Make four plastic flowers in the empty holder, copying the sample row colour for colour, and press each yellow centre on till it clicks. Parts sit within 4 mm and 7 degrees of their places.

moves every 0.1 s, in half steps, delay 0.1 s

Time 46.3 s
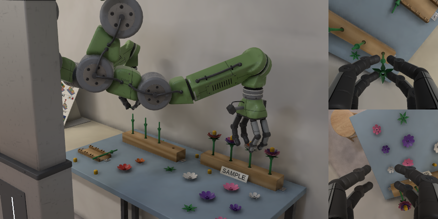C517 R566608524500600500450500587043t518470647i518529646m482529646r482471646e492564514 L463620667501600500402501521011t518514646i518487647m482484647r482516647e417572606

hold
Lm500515494r500486494
hold
Lm500516494r500485494
L499512499
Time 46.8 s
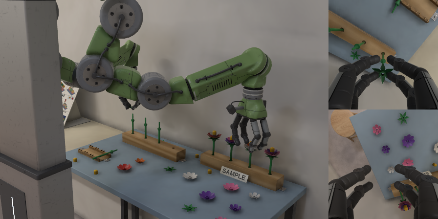C517 R566608524500600500450500587043t518470647i518529646m482529646r482471646e492564514 L463620667501600500402501522011t518514646i518487647m482484647r482515647e417572606

L497532497
L497538497m500517493
L497532500r500484494
L499526499500500500500m500518493
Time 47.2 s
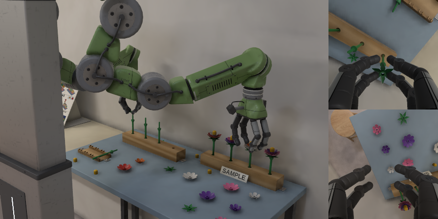C517 R566608524500600500450500587043t518470647i518529646m482529646r482471646e492564514 L463626666500600500402500522011t518514646i518487647m482484647r482515647e417574605

L499526499
L499526499r500484493
L497526500m500518492r500483493
L499520499
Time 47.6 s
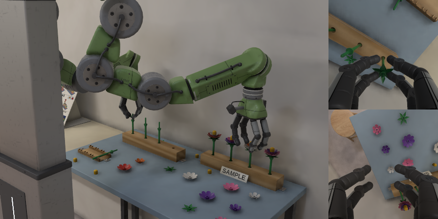C517 R566608524500600500450500587043t518470647i518529646m482529646r482471646e492564514 L463632666500600500402500522011t518514646i518487647m482484647r482516647e417576605

Lm500519492
L499500499r500482492
hold
hold
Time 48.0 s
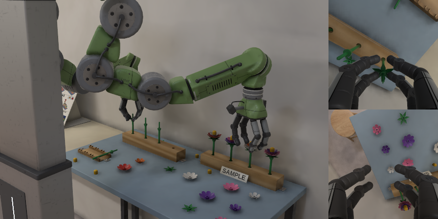C517 R566608524500600500450500587043t518470647i518529646m482529646r482471646e492564514 L463634666500600500402500522011t518514646i518487647m482484647r482516647e416577605

Lm500520492r500481492
Lm500520491
Lr500481491
Lr500480491
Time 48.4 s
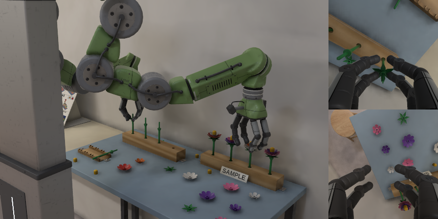C517 R566608524500600500450500587043t518470647i518529646m482529646r482471646e492564514 L463634666500600500402500522011t518514646i518487647m482484647r482516647e416577605

Lm500521491
hold
hold
Lm500522490r500479490
Lt500504500i500496500m500518491r500483491
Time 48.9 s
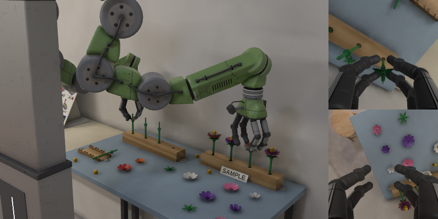C517 R566608524500600500450500587043t518470647i518529646m482529646r482471646e492564514 L463634666500600500402500522011t518514646i518487647m482484647r482516647e416577605

Lt500510500i500490500m500512492r500489492
Lt500515500i500485500m500504493r500496493
Lm500502494r500498494
Lm500499496r500500496
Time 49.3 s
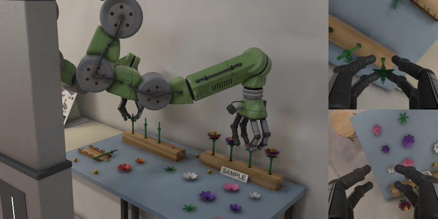C517 R566608524500600500450500587043t518470647i518529646m482529646r482471646e492564514 L463634666500600500402500522033t518525647i518476647m482484644r482517644e416577605

Lm500498499r500502499
Lm500496501r500504501
Lm500494503r500506503
Lm500491504r500509504
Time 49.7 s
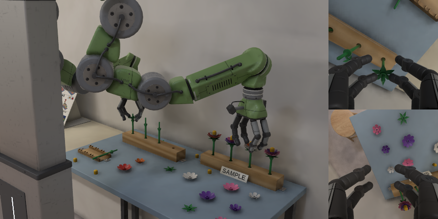C517 R566608524500600500450500587043t518470647i518529646m482529646r482471646e492564514 L463634666500600500402500522042t518529647i518471647m482481642r482519642e416577605

Lm500492504r500508504
L497494500m500494502
L497486500r500503501
L497474497
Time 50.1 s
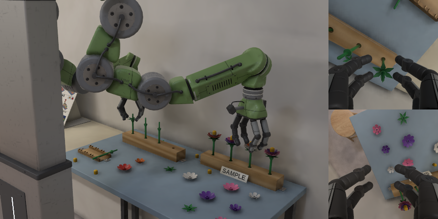C517 R566608524500600500450500587043t518470647i518529646m482529646r482471646e492564514 L463633667500600500402500522042t518529647i518471647m482472646r482528646e416577605

L497454494500504500500
L498444482500508500500
L497466445500514500500
L496500408500518500500
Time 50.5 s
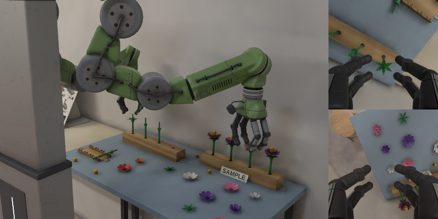C517 R566608524500600500450500587043t518470647i518529646m482529646r482471646e492564514 L463624664501600500403501525042t518529647i518471647m482471646r482529646e416575604

L497524390499522501500
L496534387499522501500
L496540387499522501500
L497540390500522500500
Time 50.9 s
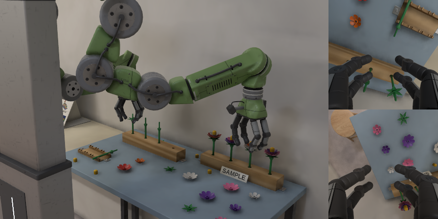C517 R566608524500600500450500587043t518470647i518529646m482529646r482471646e492564514 L462629642500600501408500540042t518529647i518471647m482471646r482529646e409580590

L497540390499522499500
L497540390497522500500
L497540390497522500500
L495542391499522499500
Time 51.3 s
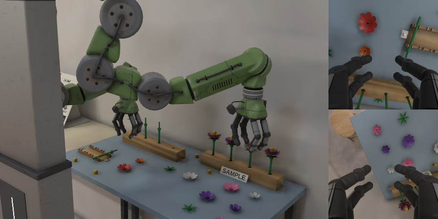C517 R566608524500600500450500587043t518470647i518529646m482529646r482471646e492564515 L462638616500600500417499556042t518529647i518471647m482471646r482529646e397586576

L495544394499522499500
L497544407499522499500
L498544441499516499500
L498540473499510499500
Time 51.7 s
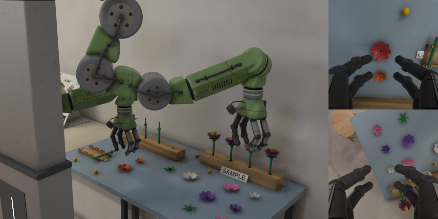C517 R566608524500600500450500587043t518470647i518529646m482529646r482471646e492564515 L462648597500600501426499567042t518529647i518471647m482471646r482529646e389588572

L498524493
hold
hold
hold
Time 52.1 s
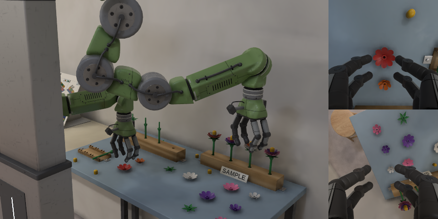C517 R567608524500600500450500587043t518470647i518529646m482529646r482471646e492564515 L462651596500600500427500569042t518529647i518471647m482471646r482529646e389589572

L496518499t500504500i500496500m500495500r500504500
L494536500t500507500i500492500m500492500r500508500
L494542500i500493500r500507500
L496536499500502500500
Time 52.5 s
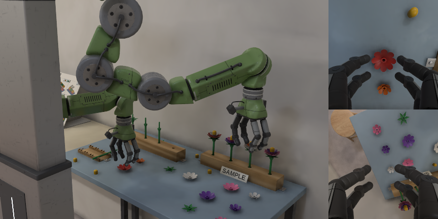C517 R566608524500600500450500587043t518470647i518529646m482529646r482471646e492564515 L461656596500600500427500568052t518534647i518467647m482466646r482533646e388589572

L496530499
L497524500500500500500
L497514500
hold
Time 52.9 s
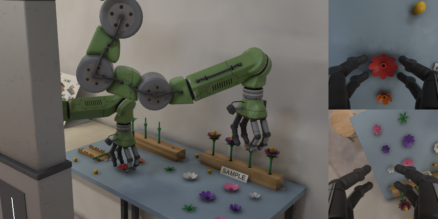C517 R566608524500600500450500587043t518470647i518529646m482529646r482471646e492564515 L461662596500600500428500569056t518536647i518464647m482464646r482536646e389590572

hold
Lt500497500i500503500m500503500r500497500
Lt500495500i500505500m500505500r500495500
Lt500495500i500505500
Lt500495500i500505500m500505500r500495500
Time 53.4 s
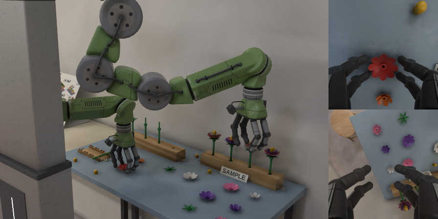C517 R566608524500600500450500587043t518470647i518529646m482529646r482471646e492564515 L461662596500600500428500569050t518533647i518467647m482467646r482533646e389591572

Lt500495500i500505500m500504500r500495500
Lm500504500
Lt500497499i500505499m500504499r500496499
hold
L499494501
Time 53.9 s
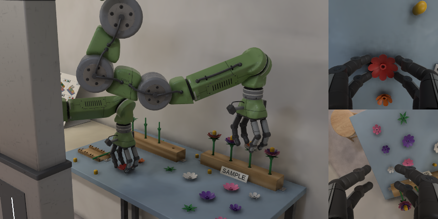C517 R566608524500600500450500587043t518470647i518529646m482529646r482471646e492564515 L461662596500600500428500569042t518528647i518470647m482470646r482529647e389591572

L499468507m500503500
L499442518
L499434545
L501438575
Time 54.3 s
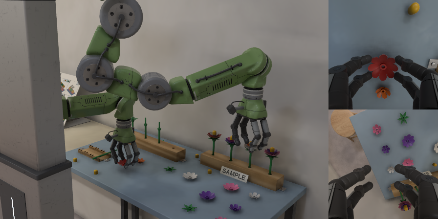C517 R566608524500600500450500587043t518470647i518529646m482529646r482471646e492564515 L461656598500600500428500569042t518528646i518471647m482471646r482529646e389590572

L501444592
L502448598500498500500
L503450599
L502450598
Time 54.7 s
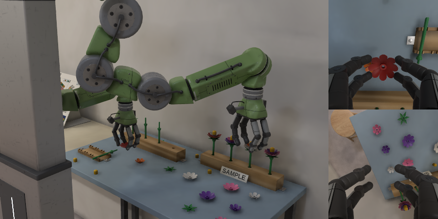C517 R566608524500600500450500587043t518470647i518529646m482529646r482471646e492564515 L462643618501600499427501568042t518528646i518471647m482471646r482529646e399586577

L502448598
L500448596
L502448598
L502448598501498501500
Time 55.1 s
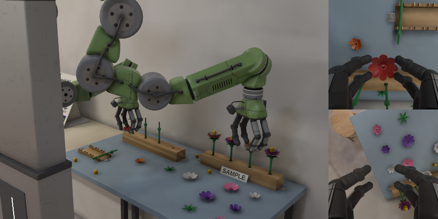C517 R566608524500600500450500587043t518470647i518529646m482529646r482471646e492564515 L463634636501600499427501568042t518528646i518471647m482471646r482529646e406583585

L502448598
L503448596
L502452595
L500460591
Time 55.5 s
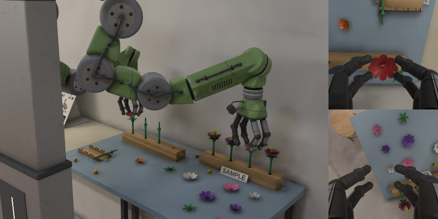C517 R566608524500600500450500587043t518470647i518529646m482529646r482471646e492564514 L463623657500600499426501568042t518528646i518471647m482471646r482529646e415576599

L499488562
L500514533
L497520509
hold
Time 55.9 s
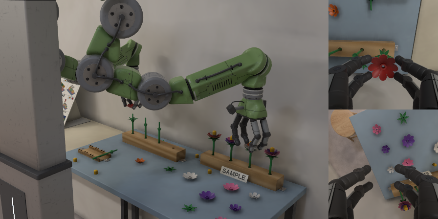C517 R566608525500600500450500587043t518470647i518529646m482529646r482471646e492564514 L464620671500600499426500568042t518528646i518471647m482471646r482529646e419571610

hold
hold
hold
hold
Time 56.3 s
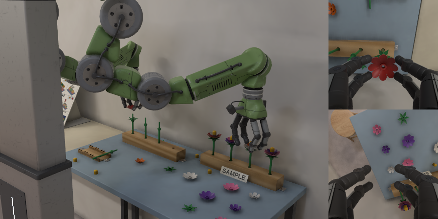C517 R566608524500600500450500587043t518470647i518529646m482529646r482471646e492564514 L464621671500600500426500568042t518528646i518471647m482471646r482529646e419571609

L499514499
L499528499
L497530497
L497526500
